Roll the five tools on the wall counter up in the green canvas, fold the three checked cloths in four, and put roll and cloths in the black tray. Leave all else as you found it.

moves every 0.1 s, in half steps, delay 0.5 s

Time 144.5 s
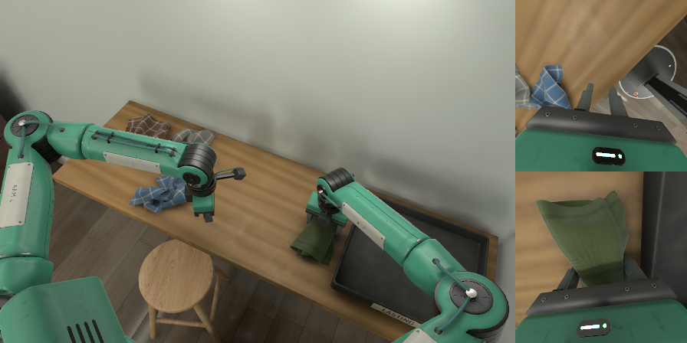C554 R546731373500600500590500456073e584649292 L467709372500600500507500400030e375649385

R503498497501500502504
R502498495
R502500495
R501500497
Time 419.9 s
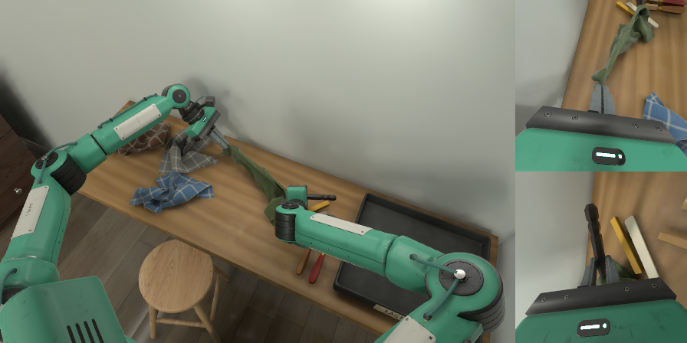C554 R532716391526563573505575434018e579637295 L475715437564573476457507410002e373682385

L538508480e527502503
L540510480e529506503
L540518480e530510502
L540522482
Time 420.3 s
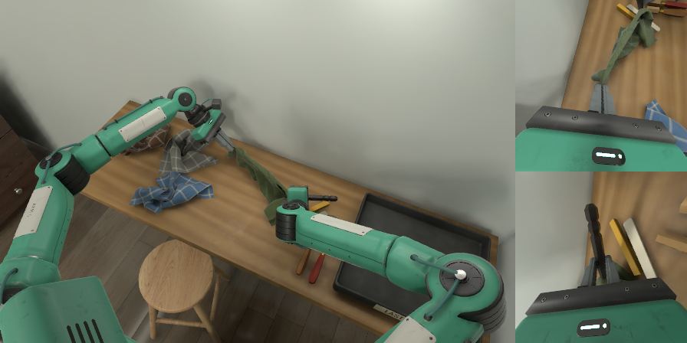C554 R533716390527563573505574433018e579637295 L480716434563574477458507410002e375682385

L542522481
L538522482
L535522484
L526518489
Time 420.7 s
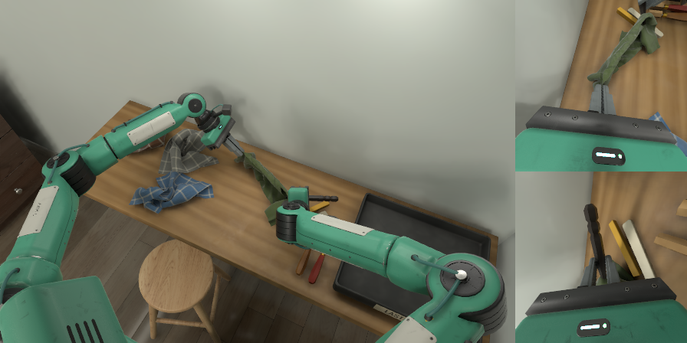C554 R533716390527564572505574433018e579637295 L488719431563574477458508409002e379683385

L518512491
L507504495
hold
L499498498
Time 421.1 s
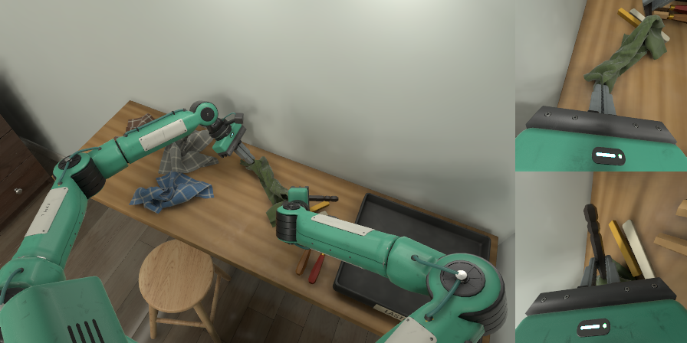C554 R533716390527564572505574433018e579637295 L496724428563574477458508409002e385685386

hold
hold
L499498498500500500538
hold
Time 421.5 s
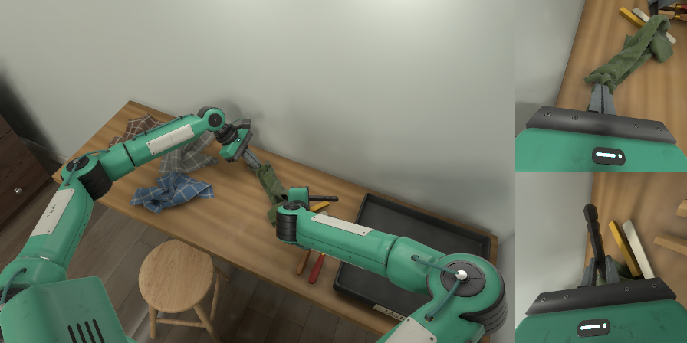C554 R533716390527564572505574433018e579637295 L500727426563574477458508409002e388687385

hold
L501496496
hold
hold
hold
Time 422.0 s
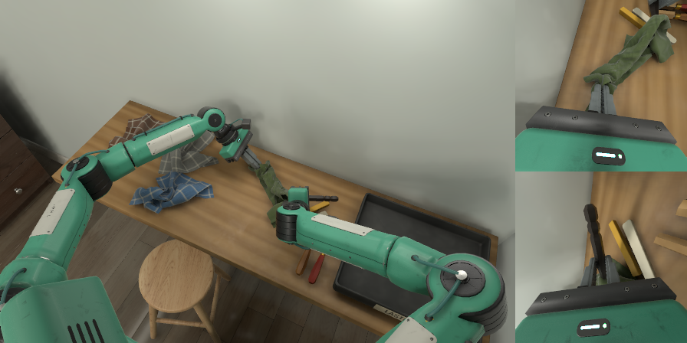C554 R533716390527564572505574433018e579637295 L500727426563574477458508409012e388687385

L488490502
L477478506
L468466505
L467462497e475480502
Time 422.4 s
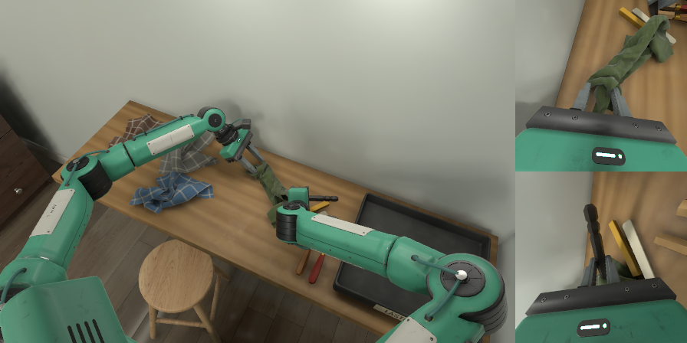C554 R533716390527564572505574433018e579637295 L500727426563574477458508409040e388687385

L472462469502502506500
L479464441503502514500
L486470418504502518500
L491478408504504518500
L499490418503504516500e494482502
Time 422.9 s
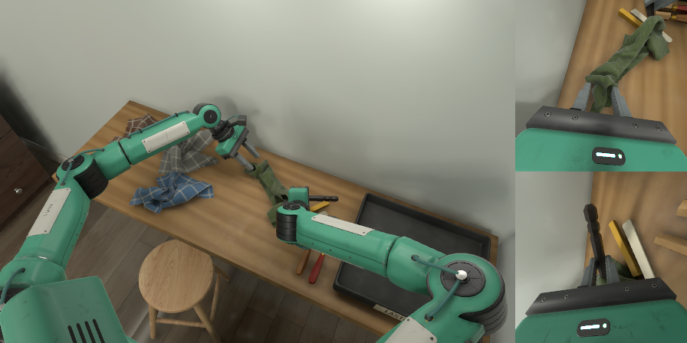C554 R533716390527564572505574433018e579637295 L496723427563574477459508409040e385686385

L508502433500504513500e508484504
L514510450500502511500
L516512461501502508500
L515512471501502508500
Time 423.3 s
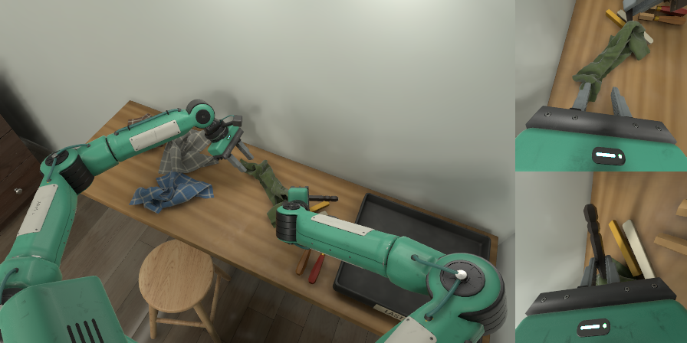C554 R533716390527564572505574433018e579637295 L491716415556580478457506410040e376679386

L513510483
L507504491
hold
L499498498
